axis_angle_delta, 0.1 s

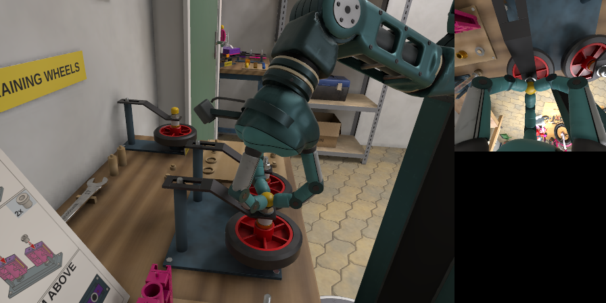R 398 -38 94, 0 0 -100, -97 -26 0, 13, tips 0 -15 135, 14 8 135, -12 7 136. Base. Camera 615 217 329, -46 -78 -43, -87 49 4

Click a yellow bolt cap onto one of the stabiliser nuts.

position: -0.1 0.1 -0.4; rotation: 0.12 -0.99 -0.01 0.1; gripper: 1.0; thumb: 0.0 2.2 -1.9; index: -2.8 -1.6 -3.1; middle: 2.8 -1.6 -3.2
base: 0.0 0.0 0.0
